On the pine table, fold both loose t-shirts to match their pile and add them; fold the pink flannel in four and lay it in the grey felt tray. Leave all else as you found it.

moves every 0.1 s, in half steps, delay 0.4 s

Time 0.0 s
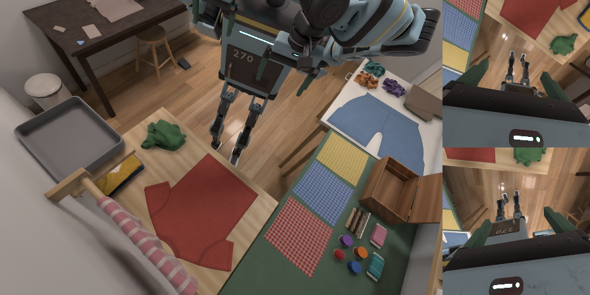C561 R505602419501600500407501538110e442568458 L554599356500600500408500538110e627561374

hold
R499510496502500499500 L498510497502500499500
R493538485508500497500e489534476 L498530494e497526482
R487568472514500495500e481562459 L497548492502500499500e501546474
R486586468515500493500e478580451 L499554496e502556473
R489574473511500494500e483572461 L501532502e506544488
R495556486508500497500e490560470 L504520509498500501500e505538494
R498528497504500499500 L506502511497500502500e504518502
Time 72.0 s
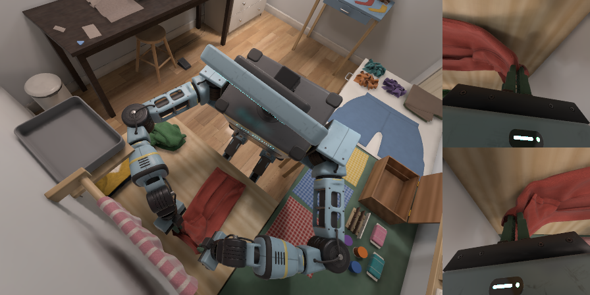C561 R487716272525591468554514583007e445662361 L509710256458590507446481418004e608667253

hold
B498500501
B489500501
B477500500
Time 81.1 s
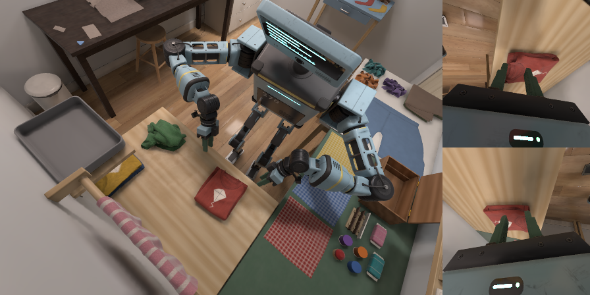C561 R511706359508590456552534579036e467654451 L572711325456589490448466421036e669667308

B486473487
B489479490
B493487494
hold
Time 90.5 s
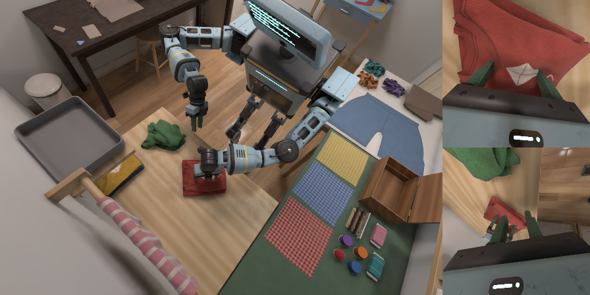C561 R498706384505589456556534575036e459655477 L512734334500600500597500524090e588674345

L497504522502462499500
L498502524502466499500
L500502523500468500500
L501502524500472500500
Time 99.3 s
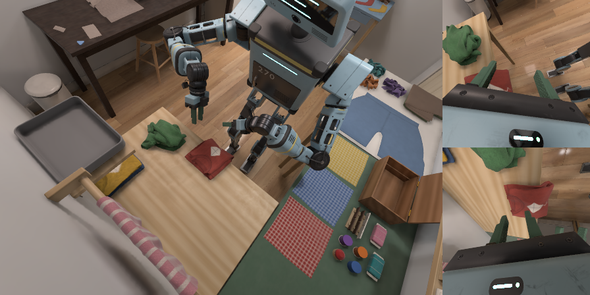C561 R498690384505589456557534575036e465657478 L538705399444566551583543535080e638695351

L487486520509496548500e539520528
L489486508508488547500e542518528
L492490496505482546500e542516528
L495494486502476542500e542516528
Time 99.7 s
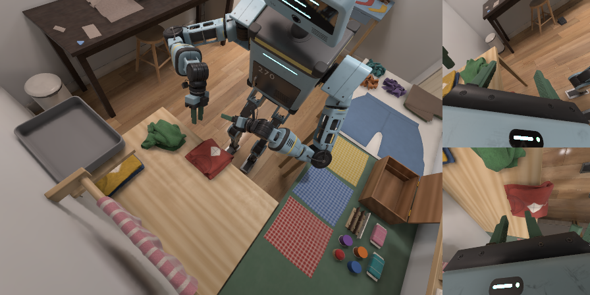C561 R498690384505589456557534575036e465657478 L535703407430538560566566535080e646700357

L499498478498470537500e540514530
L504504469495464534500
L509512463493460528500
L514518456489458521500
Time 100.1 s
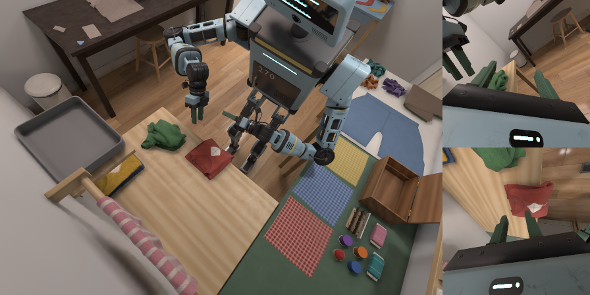C561 R498690384505589456557534575036e465657478 L533700407415510552536582544080e654704363

L519524453487456515500e537506529
L525532451486456511500e533500520
L531540451485456504500e533500523
L536538455483456498500e532502526
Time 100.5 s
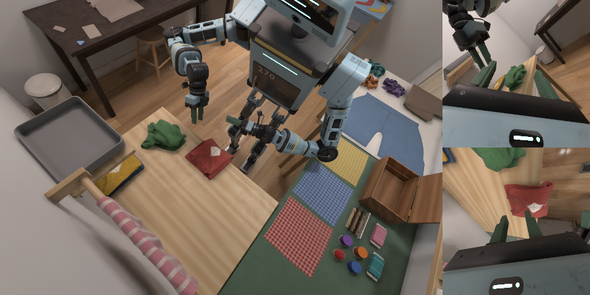C561 R498690384505589456557534575036e465657478 L535702399404493526506589544080e663706370

L540542457482458493500e531500524
L544544459483460491500e528498524
L544542462484464489500e525498523
L545542466485468487500e523498520
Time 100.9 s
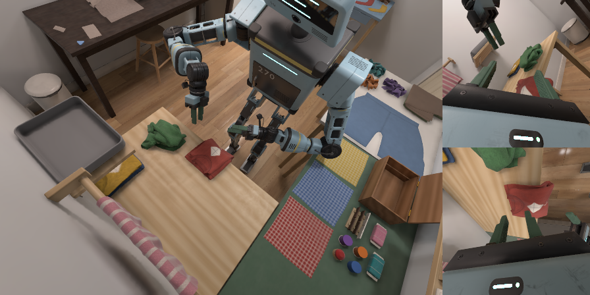C561 R498690384505589456557534575036e465657478 L542710389401491495490594533080e671706375

L544538472485470484500e521498517
L543534477486474485500e519498515
L539532483489478486500e515498513
L535528483490480487500e514498512
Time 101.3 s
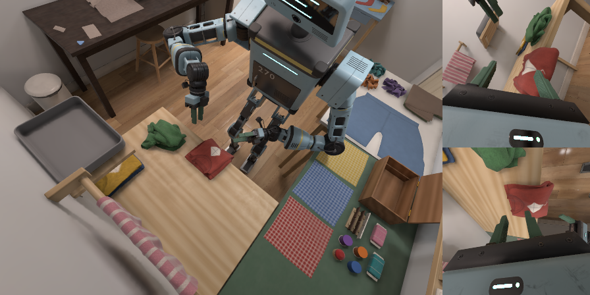C561 R498690384505589456557534575036e465657478 L551719381405497469491598518080e676705379

L529520488493484488500e510498510
L521516491494488489500e508498507
L515510493495492494500
L509506496
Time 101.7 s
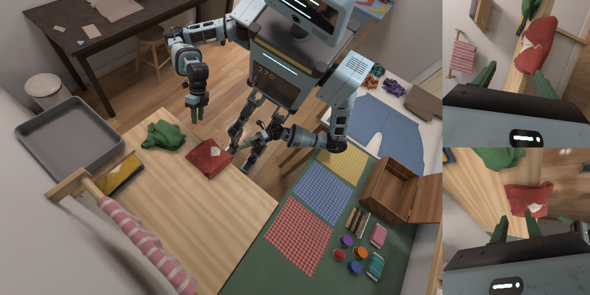C561 R498690384505589456557534575036e465657478 L560726377412503453499600508080e680705382

hold
L500500500
hold
hold
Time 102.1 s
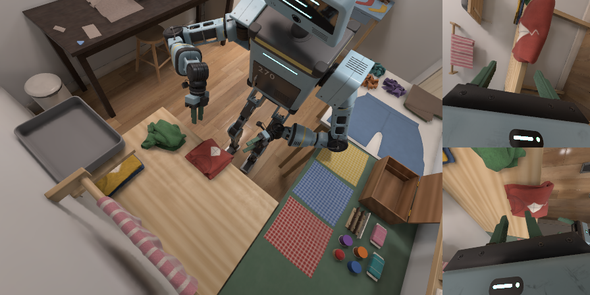C561 R498690384505589456557534575036e465657478 L564728375415506447504600505080e681704383

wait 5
R504502499499500498500 L501500502
R510506497499500496500
R516512495497500490500
R526516491495500486500
R534520489493502480500
R546524488493502475500
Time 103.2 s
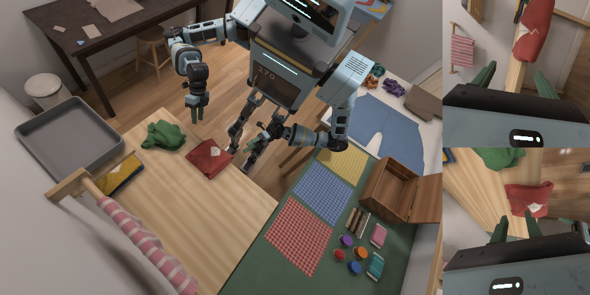C561 R498690384506589455557534575036e466658478 L564728375415506448504600505080e681704383

R552526488493504470500e508524507
R559528488489506466500e508526511
R563528487488508461500e514534515
R569526488489508456500e517540515
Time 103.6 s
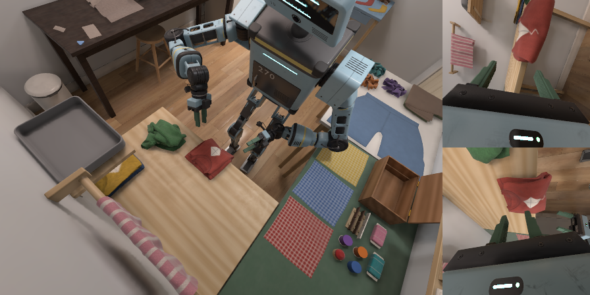C561 R505694382517586452561529573036e467662478 L564728376415506448504600505080e681704383

R569520488489512453500e519540515
R570518489490514447500e522542519
R568512491490516444500e525544523
R564512494491520442500e528546527
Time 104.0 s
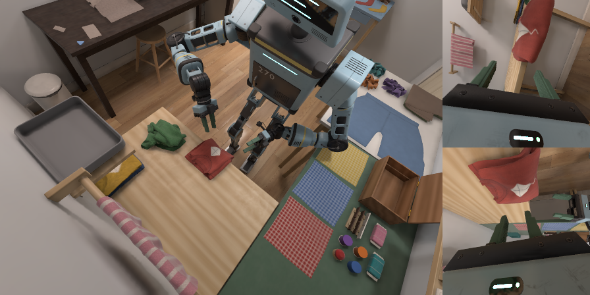C561 R518700379536575445571516569036e470669481 L564728375415506447504600505080e681704383

R556506495491524442500e529544528
R546504498492528440500e531544531
R537500499494530436500e535542533
R524502502494532436500e537540535
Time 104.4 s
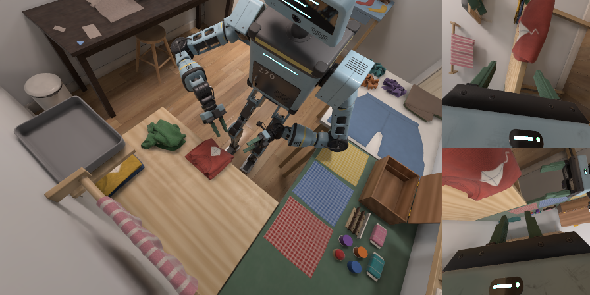C561 R533703377555553436580490560036e475679485 L564728375415506448504600505080e681704383

R514504505496534438500e539538538
R504510509498536441500e542538538
R492512513499538443500e542534538
R485516519499540443500e540528540
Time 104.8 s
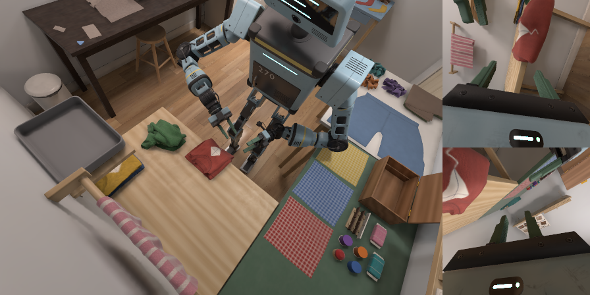C561 R542704377558524422578455544036e482688492 L564728375415506448504600505080e681704383

R477524525502540446500e540524540
R473530531502540450500e542522541
R471534535502542453500e542520538
R469536539503540458500e541516537
